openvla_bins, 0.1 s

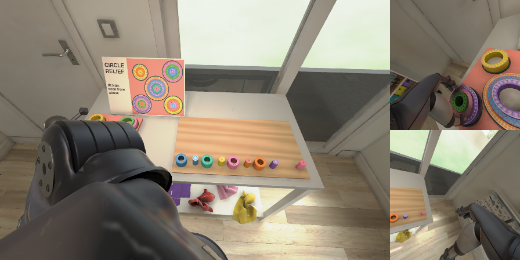R 405 49 294, 0 62 79, 76 -52 40, 96, tips 15 -12 123, 21 106 124, 4 106 125, -13 107 122, -28 104 102. L -547 54 767, -2 61 79, 86 41 -30, 63, tips 15 -8 124, 24 -85 126, 7 -86 126, -10 -41 63, -22 -39 57. Base. Head 49 52. Camera 711, 0 -62 -79

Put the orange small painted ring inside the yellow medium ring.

128 128 128 128 128 128 255 128 128 128 128 128 128 128 128 128 128 128 128 128 128 128 143 120 132 128 133 135 165 128 128 128 128 128 128 128 128 128 128 128 128 128 128 128 128 128 128 128 128
